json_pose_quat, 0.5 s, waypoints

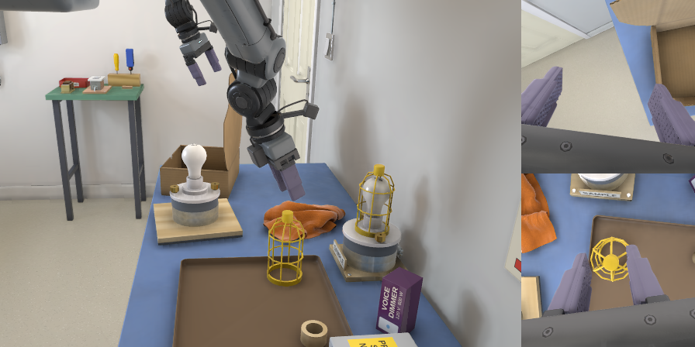R 485 -195 204, 39 12 -91, 29 -96 0, 40. L 325 523 309, 43 9 -90, -48 -83 -31, 94. Base. Camera 336 -1039 549, 10 93 -35, 100 -10 3
{"right": {"position": [0.485, -0.195, 0.204], "rotation": [0.030, -0.967, -0.145, -0.207], "gripper": 0.040}, "left": {"position": [0.325, 0.523, 0.309], "rotation": [0.105, -0.935, 0.277, -0.198], "gripper": 0.094}, "base": [0.000, 0.000, 0.000]}

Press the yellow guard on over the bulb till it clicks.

{"right": {"position": [0.481, -0.194, 0.196], "rotation": [0.042, -0.957, -0.200, -0.206]}}
